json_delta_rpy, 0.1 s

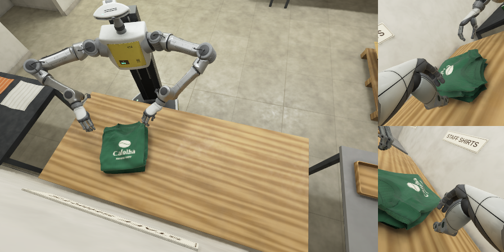R 606 -250 143, 37 14 -92, 84 37 40, 34, tips 14 25 134, 25 76 135, 7 76 135, -11 76 132. L 599 130 141, 25 -29 -93, -60 70 -38, 34, tips 14 -25 134, 24 -76 135, 7 -76 135, -11 -77 131. Base. Camera 1222 417 1220, -46 -2 -89, 7 100 -6

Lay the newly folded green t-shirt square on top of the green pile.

{"right": {"position": {"x": 4.6, "y": -6.5, "z": 4.3}, "rotation": {"roll": -0.5, "pitch": 1.8, "yaw": 2.3}}, "left": {"position": {"x": 4.5, "y": 6.1, "z": 4.6}, "rotation": {"roll": 0.9, "pitch": 1.0, "yaw": -1.5}}}
